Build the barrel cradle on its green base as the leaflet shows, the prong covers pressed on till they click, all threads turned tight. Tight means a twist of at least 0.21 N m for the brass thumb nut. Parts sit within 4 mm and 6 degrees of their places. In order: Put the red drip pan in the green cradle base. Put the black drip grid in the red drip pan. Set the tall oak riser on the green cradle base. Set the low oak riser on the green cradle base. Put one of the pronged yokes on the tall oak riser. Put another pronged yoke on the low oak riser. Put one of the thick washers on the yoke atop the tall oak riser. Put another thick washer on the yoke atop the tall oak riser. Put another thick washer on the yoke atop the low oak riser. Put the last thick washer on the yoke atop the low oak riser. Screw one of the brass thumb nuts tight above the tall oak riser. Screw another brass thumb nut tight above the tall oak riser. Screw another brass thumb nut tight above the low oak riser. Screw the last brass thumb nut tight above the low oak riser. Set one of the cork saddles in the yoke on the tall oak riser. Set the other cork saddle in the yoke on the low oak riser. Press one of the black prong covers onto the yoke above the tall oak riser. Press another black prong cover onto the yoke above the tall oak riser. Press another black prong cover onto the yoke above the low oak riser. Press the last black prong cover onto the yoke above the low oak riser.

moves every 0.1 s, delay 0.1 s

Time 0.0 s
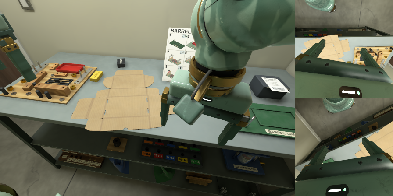C542 R524565292500600500409500540110e589501261 L419548322500600500409500541110e382496259 E523543

hold
L499504499499500500500e497505504
L498510498496499501500e495508507
L495521495493498501500
R500499499 L493533492489497501500
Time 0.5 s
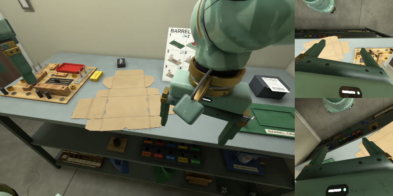C542 R524565292500600500409500540110e589501261 L418553321499600494408502539110e381498262 E523543

R500499499 L491548486485496501500
L488561478481495501500
L486570469478494501500e490524521
L485575461476493502500e490529524
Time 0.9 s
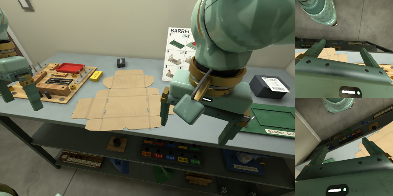C542 R524565292500600500409500540110e589501261 L413578312500595468405510531110e378505270 E523543

L485574453476494503500e491530523
L486572446476494503500e493532522
L486568442478494503500e494535520
L486566440479494503500
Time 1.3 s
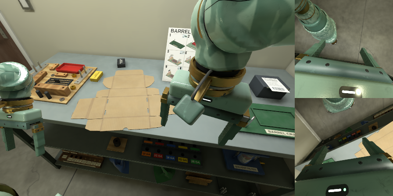C542 R524565292500600500409500540110e589501261 L407609291501578437403515517110e375519279 E523543

L486564439481496504500
L486563437483497505500
L485563439486498506500
L485564441488500507500
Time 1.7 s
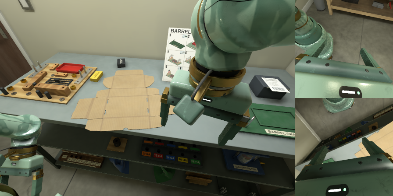C542 R524565292500600500409500540110e589501261 L401636265501559419401512508110e374541286 E523543

L485567444491501507500
L487568449495502507500
L489567456498503507500
L492566462500504507500
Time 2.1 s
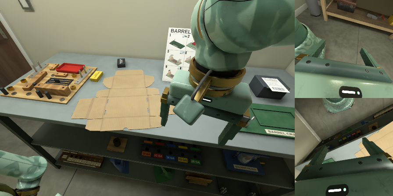C542 R524565292500600500409500540110e589501261 L395665242494549413400503509110e377569282 E523543

L496562470502504507500
L499558476504503507500
L501553481505502508500
L502549484505502508500
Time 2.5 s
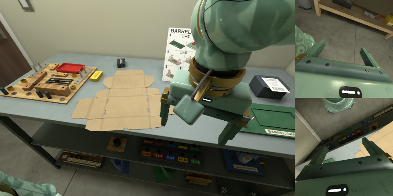C542 R524565292500600500409500540110e589501261 L394690230485550414401492512110e387592275 E523543

L505545485505502508500
L506540486505501508500
L507534486504500508500
L506527486503499508500
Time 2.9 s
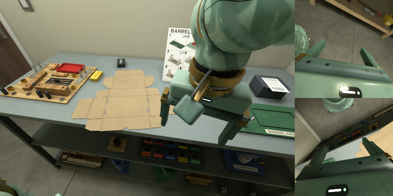C542 R524565292500600500409500540110e589501261 L396707223478551417403480513110e402607267 E523543

L506520487503499507500
L505514489502500506500
L503508491501500504500
L502505494501500503500
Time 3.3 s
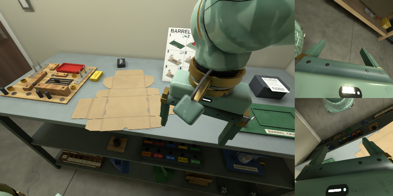C542 R524565292500600500409500540110e589501261 L398714218475551418405471511110e411613262 E523543

hold
L501501499
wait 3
R499499501
R497499506503499501500
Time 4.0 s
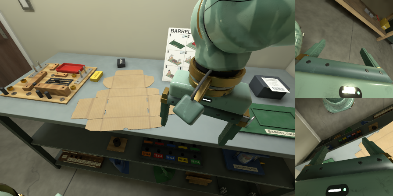C542 R524565292500600500409500540110e589501261 L399714218474551418405470511110e412614262 E523543

R494497516506497503500e500501501
R489495527511494506500e499502502
R485491537515492507500e498503503
R482486547520490508500e497504504
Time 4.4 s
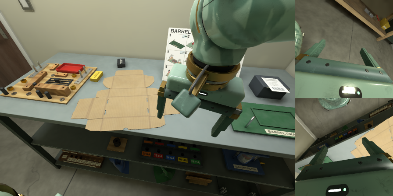C542 R520563300494599511407490534110e588502262 L399714218474551418405470511110e412614262 E523543

R479479556525487508500e496504505
R478471563529485508500e496504505
R478462567533482506500e495505506
R478454567537481503500e495506506
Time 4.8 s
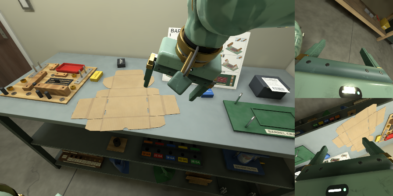C542 R512554324478588542404472509110e586504265 L399714218474551418405470511110e412614262 E523543

R479445565541480500500e495506506
R482438560544479497500e496508507
R485435552544480493500e496507506
R487434544545481489500e495507506
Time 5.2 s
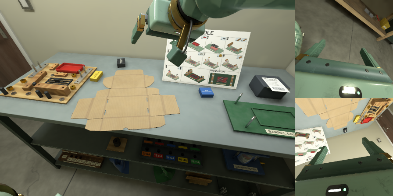C542 R504531350462554575408482466110e583507267 L399714218474551418405470511110e412613262 E523543

R488436534544483486500e494506506
R490442524542485484500e495507506
R492447516540487483500
R493457510536490482500
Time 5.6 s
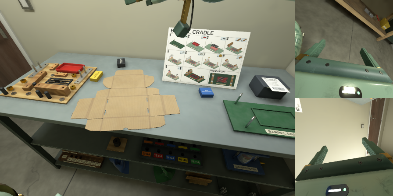C542 R499506364449514585420528448110e581508269 L399714217474551418405470511110e412613262 E523543

R493465505532492483500
R494473502527493485500
R496480500521495487500
R497487500516497490500
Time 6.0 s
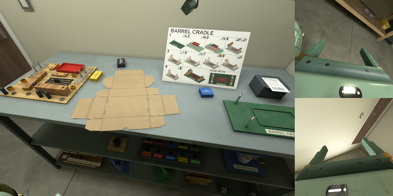C542 R497492366440491580437566460110e579510271 L399714217474551418405470511110e412613262 E523543

R498492499510498494500
R499496499505499498500
hold
R500500500500500500500
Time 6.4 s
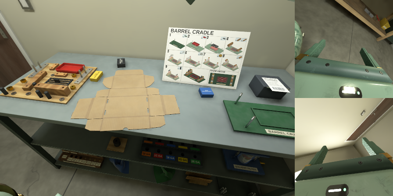C542 R496489366438486577443575467110e579512272 L399714217474551418405470511110e412613262 E523543

hold
hold
R500499499
R499498498502499499500
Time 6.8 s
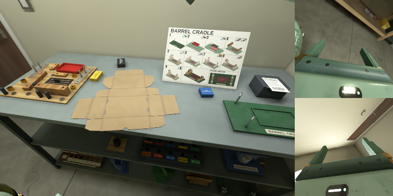C542 R496489366438486577443575467110e579512272 L399714217474551418405470511110e412613262 E523543

R496495496504497498500
R494493493506496497500
R491490490509494495500
R489489487511492493500
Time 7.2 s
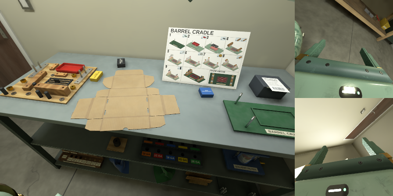C542 R494487364434484573447579470110e579512272 L399714217474551418405470511110e412613262 E523543

R486490484513491491500
R484492481514489490500
R484495479515488487500e499501500
R484500477516487484500
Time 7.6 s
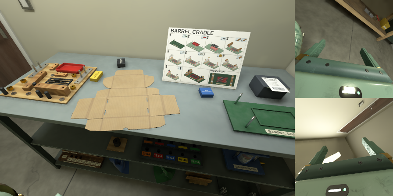C542 R488483357422481559463591480110e578511272 L399714217474551418405470511110e412613262 E523543

R485507476516486481500
R486514476516486479500e497500501
R489522477515486476500e497503502
R495530481513487473500e495500502
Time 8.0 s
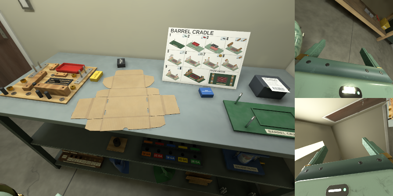C542 R482488348408494539492600498110e577511272 L399714218474551418405470511110e412614262 E523543

R502537485511489471500e496500502
R509541489510491469500e497500501
R518544494507493467500e496498500
R527544498504495466500e495498500
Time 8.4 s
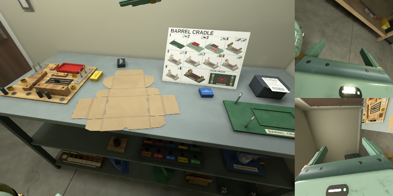C542 R484503342408529527534593516110e575511272 L399714218474551418405470511110e412613262 E523543

R534543502502498466500e495498500
R541540504500501467500e496498500
R546535506498504468500e495498500
R550529506496508469500e493497501
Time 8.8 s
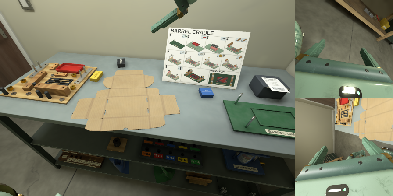C542 R499521343431567526572567518110e574510273 L399714218474551418405470511110e412614262 E523543

R551523504495510471500e494496500
R551516502494512474500e495499500
R549511500494514478500e496498501
R545507499494515481500e496497500
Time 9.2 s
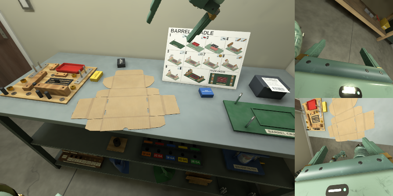C542 R520530345466590528594535501110e573510273 L399714218474551418405470511110e412613262 E523543

R541503497494515483500e495497500
R535500495494515485500e493499501
R529499495495514488500e494500501
R524499495497513491500e498499501
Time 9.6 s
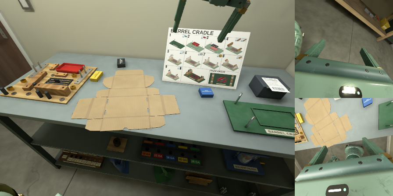C542 R536532344493597524597512478110e571510273 L399714218474551418405470511110e412614262 E523543

R520498495497511493500e498499500
R516497495498510494500e498499500
R510498496498507496500e498499499
R506499498499505497500e498500500
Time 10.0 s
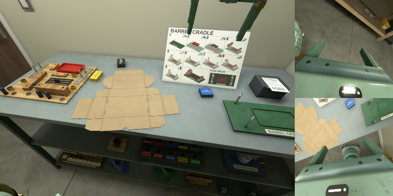C542 R544531342506598520593502463110e571509273 L399714218474551418405470511110e412613262 E523543

R504499499
hold
hold
hold
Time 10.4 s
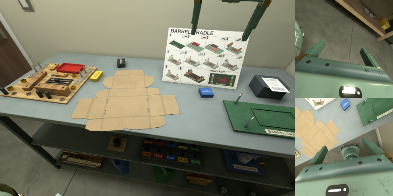C542 R546531342508598519592500460110e570509273 L399714218474551418405470511110e412614262 E523543

B500501500
B501504501
B502510502
B504516503
B505522505
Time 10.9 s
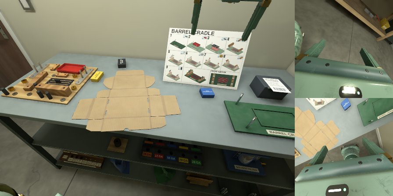C542 R545531342508598519592500460110e569509274 L398714218474551418405469511110e411614263 E523543

B506528506
B507533507
B508538508
B509543509
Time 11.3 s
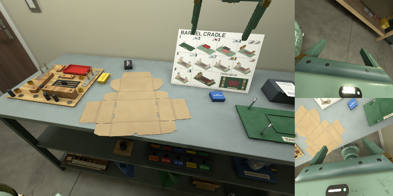C542 R545531342508598519592500460110e568509275 L399714218474551418405470511110e410614263 E523543

B510548510
B511552511
B511555512
B512559512
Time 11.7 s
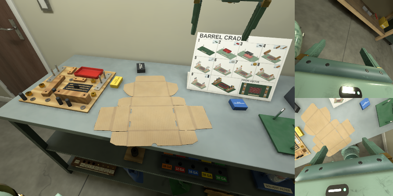C542 R545531342508598519592500460110e567509275 L399714218474551418405470511110e409614263 E523543

B513561513
B513563513
B513565514
B513566514
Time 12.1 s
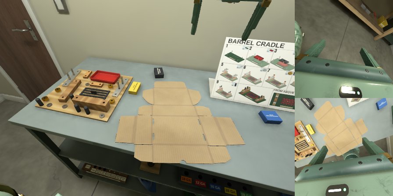C542 R546531342508598519592500460110e567509275 L399714217474551418405470511110e409614263 E523543

B514567514
B514566514
B514566514
B513565513
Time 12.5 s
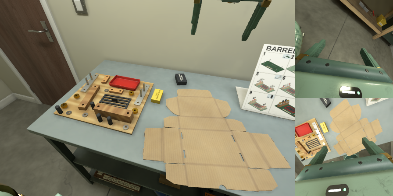C542 R546531342508598519592500460110e567509275 L399714217474551418405470511110e409614263 E523543

B513564513
B513561513
B512558513
B511555512
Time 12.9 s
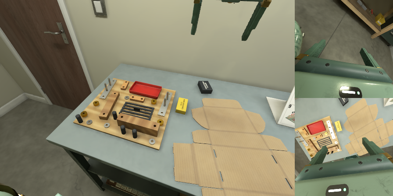C542 R546531342508598519592500460110e568509275 L399714218474551418405470511110e410614263 E523543

B511551511
B510547509
B509543509
B508538508
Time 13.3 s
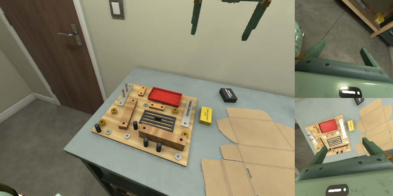C542 R546531341509598519592500460110e569509274 L399714217474551418405470511110e410614262 E523543

B507533507
B506527505
B505521504
B503515503
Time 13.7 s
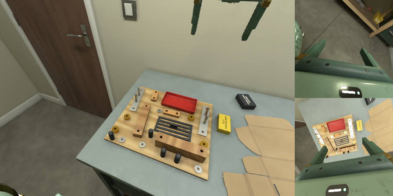C542 R546531341509598519592500460110e570509274 L399714218474551418405470511110e412614262 E523543

B502509502
hold
hold
hold
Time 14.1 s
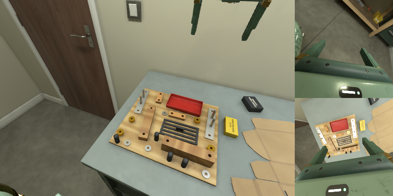C542 R546531341509598519592500460110e571509273 L399714218474551418405470511110e412614262 E523543

hold
hold
hold
hold
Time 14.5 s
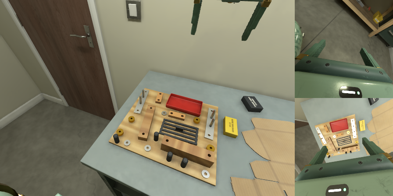C542 R546531342508598519592500460110e570509273 L399714218474551418405470511110e412614262 E523543

R500500499
R500505500e502501499 L500504499e499505497
R501513501e504505500 L500511498e499512495
R501521501e507511501 L500518498499500500500e503520494
R501527501499500500500e510515502 L499524499e511526494
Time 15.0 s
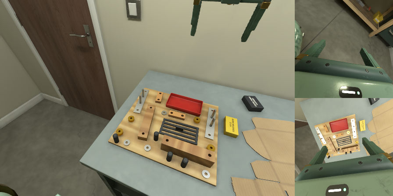C542 R545532341508598519592500460110e572509272 L398714216474551418405470511110e413615259 E523543

R501528501e511517502 L499526499e514528496
R501523500e510516502 L499523499e507524498
R500519499e508515502 L500521500e500520500
R499519499e508515502 L500521499e501521500
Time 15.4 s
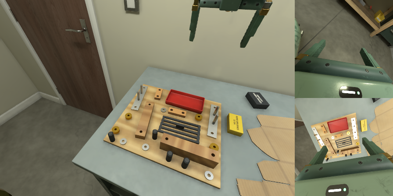C542 R544534337509598519592499460110e574506269 L396715212474550417405470511110e414616254 E523543

R500519499e508515502 L500520500e500520501
R500519499e508514502 L501519500e499519501
R500517499e507513502 L500519501e499519500
R499517499e507512501 L501520500e499519499
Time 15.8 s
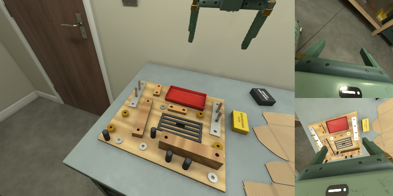C542 R542533333508598518592500460110e576504266 L394715208474550418405470511110e413616250 E523543

R499512498e505510500 L501516501e489515498
R499504497501500500500e502502498 L501509502501500500500e490508496
hold
hold
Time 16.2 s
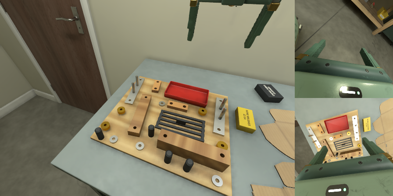C542 R540530329509598520592500460110e575498261 L393713205474551418405470511110e408612245 E523543

hold
hold
E499500
E486497
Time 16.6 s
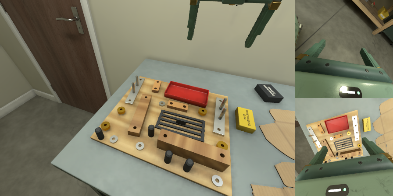C542 R540530329509598519592500460110e575498262 L393713205474551418405470511110e409613245 E523543

E459491
E425483
E397477
E384475
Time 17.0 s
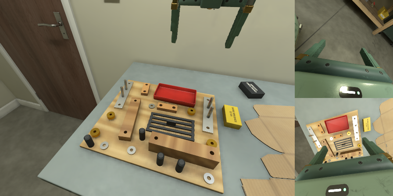C540 R521531334505598521598500478110e568499275 L400714185490551415405470493110e408614228 E513540

E392477
E419482
hold
hold
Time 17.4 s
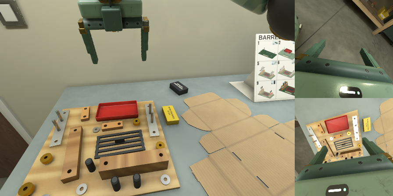C535 R476533333496598521598500520110e543501298 L427716147526551418416470455110e417616189 E488535

hold
hold
hold
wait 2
R501509505500500500460
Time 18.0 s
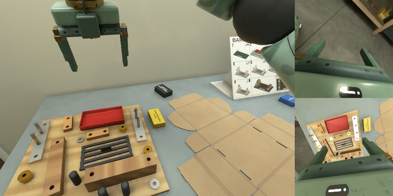C534 R471533331495598521597500525110e540501300 L431716144530551419418470451110e418616185 E486534

R502521511499500500460
R504538520499500500460
R506552526499500500460
R506560530499500500460
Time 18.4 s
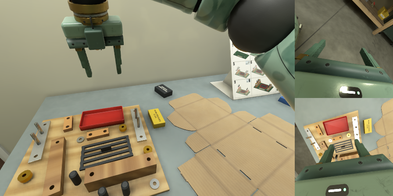C534 R472545338495598520597500525050e542510306 L431716144530551419418470451110e418616185 E486534

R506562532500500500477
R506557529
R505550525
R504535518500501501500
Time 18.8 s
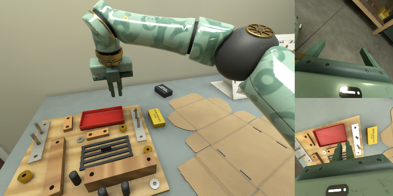C534 R475570350495598519597500524013e543525312 L431716144529551419418470451110e418616185 E486534

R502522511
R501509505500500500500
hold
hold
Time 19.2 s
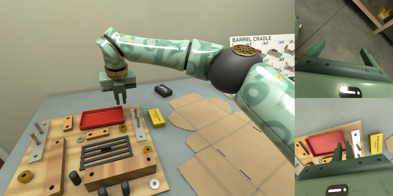C534 R475578355495598518597500524013e543528313 L431716144529551419418470451110e418616185 E486534

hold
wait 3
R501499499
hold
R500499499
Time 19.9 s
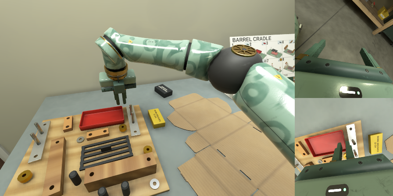C534 R475578354495598519597500524013e543528313 L431716144530551419418470451110e418616185 E486534

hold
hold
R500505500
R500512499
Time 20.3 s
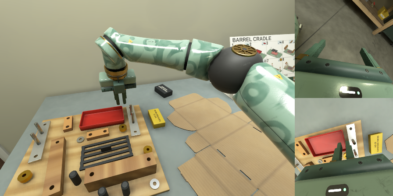C534 R475578354495598519597500524013e543529313 L431716144530551419418470451110e418616185 E486534

R500521499
R500525500
R500525500
R500521499
